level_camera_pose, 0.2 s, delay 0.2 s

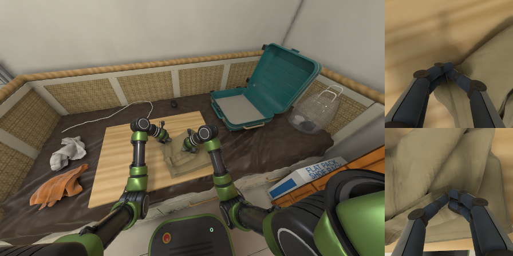R -13 660 414, -8 96 27, 96 0 28, 0, tips 0 -9 147, 12 8 148, -12 6 148. L -169 667 485, 6 95 32, 98 -1 -18, 0, tips 0 2 145, 12 0 145, -12 -5 148. Base. Head -8 48. Camera 720, 0 75 67, 100 0 0
R497665354492596527596500528000t500500500i500500500m500500500 L458667371506595532598499482000t500500500i500500500m500500500 B500500500 E500500

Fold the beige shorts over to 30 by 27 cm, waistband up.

R499659350489592539596500528000t500532480i500474485m500476486 L458663371506594533598500483000t500473482i500520488m500526485
